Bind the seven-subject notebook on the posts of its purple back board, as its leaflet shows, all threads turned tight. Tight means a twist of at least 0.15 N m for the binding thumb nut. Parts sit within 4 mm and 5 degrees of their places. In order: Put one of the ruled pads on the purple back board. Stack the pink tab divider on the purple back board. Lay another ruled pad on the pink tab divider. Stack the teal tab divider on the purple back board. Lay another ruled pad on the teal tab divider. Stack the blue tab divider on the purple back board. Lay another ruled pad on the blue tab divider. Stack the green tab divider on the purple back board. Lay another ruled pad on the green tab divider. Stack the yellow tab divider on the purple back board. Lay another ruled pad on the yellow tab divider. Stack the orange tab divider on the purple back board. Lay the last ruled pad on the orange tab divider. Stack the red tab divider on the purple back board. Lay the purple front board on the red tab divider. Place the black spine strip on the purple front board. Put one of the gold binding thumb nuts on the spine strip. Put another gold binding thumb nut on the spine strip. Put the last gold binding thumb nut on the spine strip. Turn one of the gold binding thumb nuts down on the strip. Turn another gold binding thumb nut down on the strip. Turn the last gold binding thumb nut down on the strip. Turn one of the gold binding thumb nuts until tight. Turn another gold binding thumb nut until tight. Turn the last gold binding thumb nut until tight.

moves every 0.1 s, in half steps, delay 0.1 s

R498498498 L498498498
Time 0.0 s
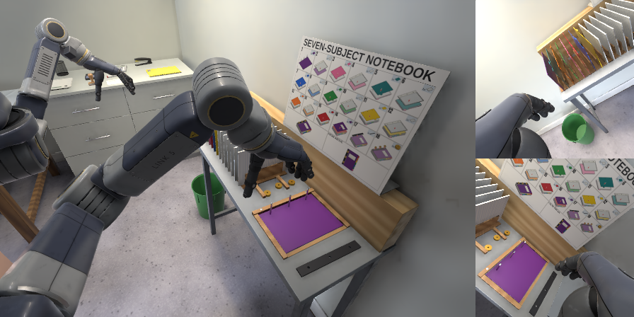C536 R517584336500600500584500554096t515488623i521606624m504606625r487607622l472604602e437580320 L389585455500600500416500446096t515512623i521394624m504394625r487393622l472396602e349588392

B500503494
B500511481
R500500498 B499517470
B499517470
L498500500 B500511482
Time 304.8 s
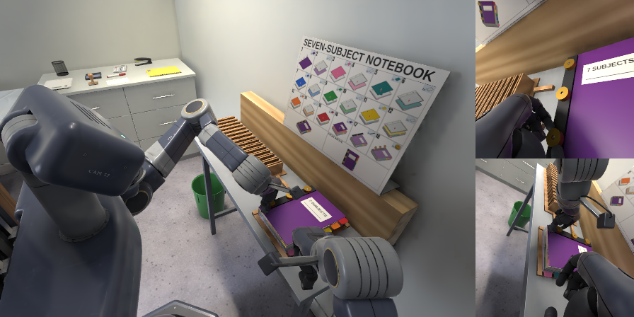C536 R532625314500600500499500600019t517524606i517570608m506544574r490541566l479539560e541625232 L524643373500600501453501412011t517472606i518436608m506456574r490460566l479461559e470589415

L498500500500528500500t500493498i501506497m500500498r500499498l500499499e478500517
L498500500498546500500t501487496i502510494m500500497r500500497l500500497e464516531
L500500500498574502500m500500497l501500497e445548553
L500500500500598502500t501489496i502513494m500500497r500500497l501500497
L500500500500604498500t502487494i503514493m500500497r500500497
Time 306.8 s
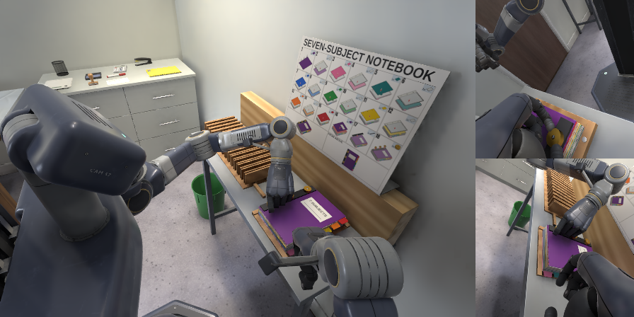C536 R532625314500600500499500600019t517524606i517570608m506544574r490541566l479539560e541625232 L525642372500600499515501599010t516471607i518437608m507455562r490457556l478458551e466620422

hold
hold
hold
L498498500500500500500
hold
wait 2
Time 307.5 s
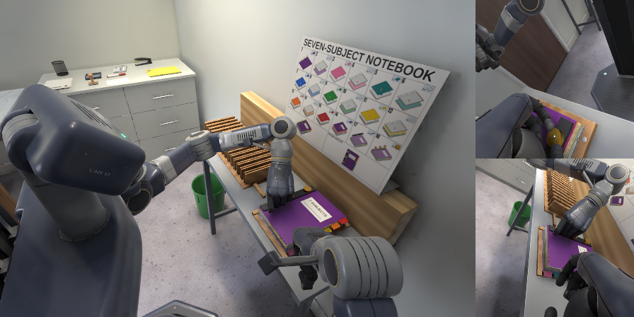C536 R532625314500600500499500600019t517524606i517570608m506544574r490541566l479539560e541625232 L525642372499600499515501599010t517471607i518437608m507455562r490457556l478458551e467620422

Lt503487494i503515492
L496500499500498498500t501494497i501507497
L494500501502496498500t500501500i499500500
L496500501502490500500t500502500i500498500
L496500501500480500500t500503500i500497500
L498502502500442500500t500504500i500496500
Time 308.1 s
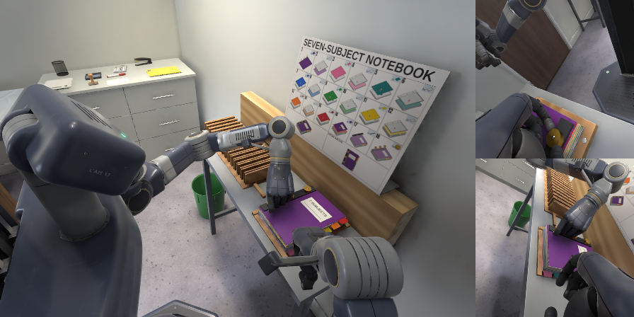C536 R532625314500600500499500600019t517524606i517570608m506544574r490541566l479539560e541625232 L525642372500600500506500600013t516473607i518435608m507455562r490457556l478458551e464620423

L500502502502406500500t500505500i499494500m500501503r500502502l500501502e423506540
L497498503500392498500t500503500m500502507r500503504
L497496503500392498500i499498500m500501509r500502506l501502505e427480531
L498498502498396498500m500501507l501501503
L498500500498402498500m500500505r500500503
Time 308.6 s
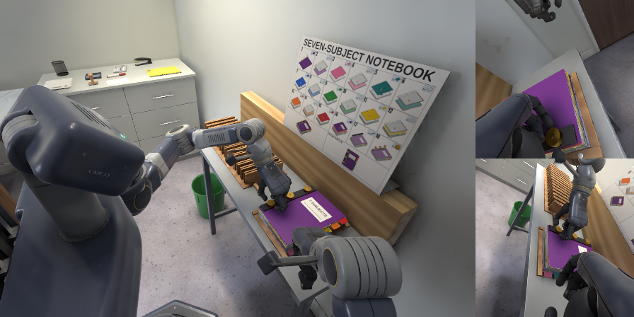C536 R531625314500600500499500600019t517524606i517570608m506544574r490541566l479539560e541626232 L524643373499600501428499569019t516477607i517429608m507457570r490460561l478460555e448619430

L498498500500406500500r500500502l501501503e480434506
L496498499500408500500r500500502e507442497
L498500502500408500500i500501499r500500502
L498502502498406500500r500500502l500500502
L498500502500402500500m500500501r500500502e571438461
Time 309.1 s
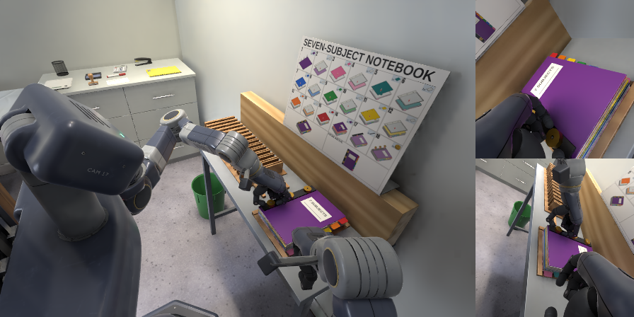C536 R532625314500600500499500600019t517524606i517570608m506544574r490541566l479539560e541625232 L524643373500600500401500487018t516477607i517430607m507457574r490460564l479461558e446604431

L496500499500396500500t501499500e587438444
L497500497500390500500
L497498497500420500500
L497498497502468500500e528488476
L496500501
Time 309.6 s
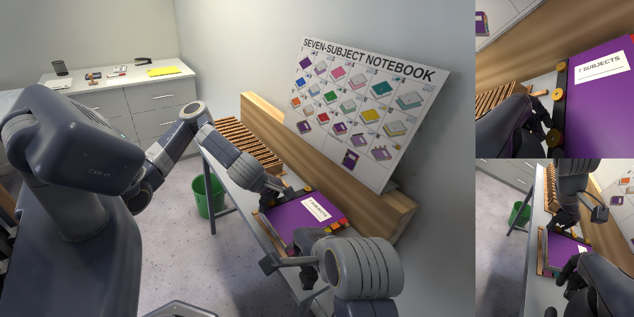C536 R532625313500600500499500600019t517524606i517570608m506544574r490541566l479539560e541625232 L524643373501600500443501418018t517476607i517430607m507457574r490460566l479461560e467592418

L496500501500500502500
Lt500499500i500501500
Lt500495500i500505500
hold
L498500500500502500500i500505500
